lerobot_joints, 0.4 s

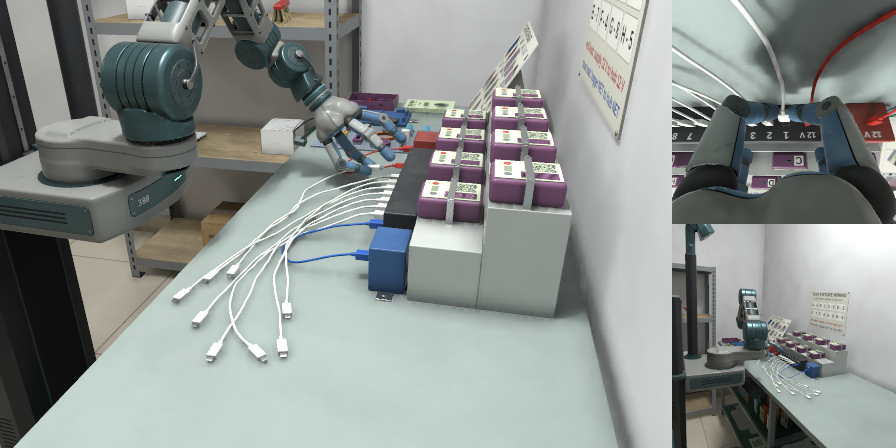R joints 5 -90 42 108 46 19 21, 488 343 857, 68 -1 -73, 53 70 49, 85, tips 0 -21 156, 19 0 156, 0 83 157, -87 0 158. Torso joints 575. Base. Camera 743 -795 1276, -26 86 -44, 96 28 -1
{"j1.pos": 5.0, "j2.pos": -90.2, "j3.pos": 42.2, "j4.pos": 107.7, "j5.pos": 46.3, "j6.pos": 19.1, "j7.pos": 21.1, "grip.pos": 53, "thumb_x.pos": 0.0, "thumb_y.pos": -21.5, "thumb_z.pos": 156.2, "index_x.pos": 19.4, "index_y.pos": 0.0, "index_z.pos": 155.9, "middle_x.pos": 0.0, "middle_y.pos": 82.7, "middle_z.pos": 157.5, "ring_x.pos": -86.7, "ring_y.pos": 0.0, "ring_z.pos": 158.0, "t1.pos": 575.4, "forward.pos": 0.0, "left.pos": 0.0, "turn_left.pos": 0.0}

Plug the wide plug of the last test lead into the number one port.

{"j1.pos": 1.1, "j2.pos": -82.8, "j3.pos": 46.6, "j4.pos": 100.4, "j5.pos": 48.7, "j6.pos": 23.0, "j7.pos": 19.1, "grip.pos": 44, "thumb_x.pos": 0.0, "thumb_y.pos": -9.3, "thumb_z.pos": 150.8, "index_x.pos": 1.3, "index_y.pos": 0.0, "index_z.pos": 145.8, "middle_x.pos": 0.0, "middle_y.pos": 83.1, "middle_z.pos": 157.4, "ring_x.pos": -87.1, "ring_y.pos": 0.0, "ring_z.pos": 157.9, "t1.pos": 575.5, "forward.pos": 0.1, "left.pos": 0.0, "turn_left.pos": 0.0}
